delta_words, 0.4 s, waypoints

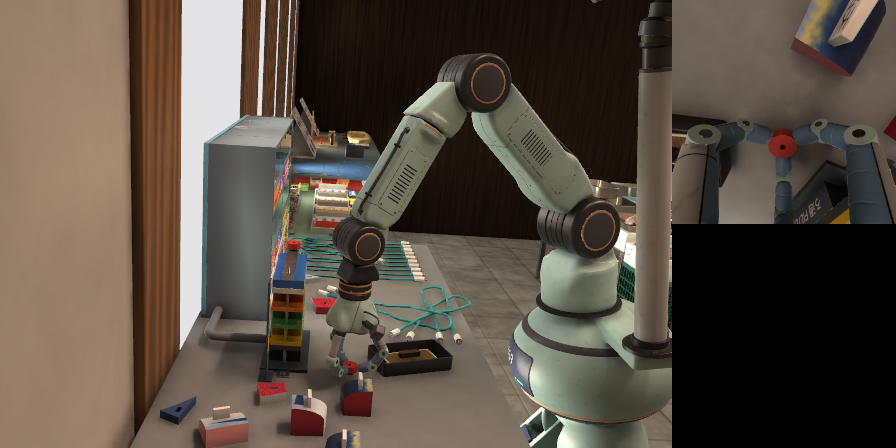R 60 558 1090, 0 100 0, -100 0 5, 25, tips 0 -22 131, 17 9 131, -17 9 132. Base. Camera 577, 2 25 97, 100 -7 0

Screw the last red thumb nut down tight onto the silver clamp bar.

R up 15 ccw 3 close 14t500508496i489493492m511493493 B499499500
